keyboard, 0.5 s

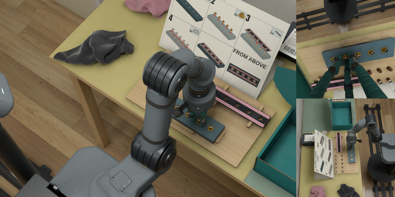R 48 1463 754, 1 100 0, -99 1 12, 26. Camera 2362, -7 86 50, 100 8 0

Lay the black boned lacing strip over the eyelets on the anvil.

> d28 r15 w11 z40
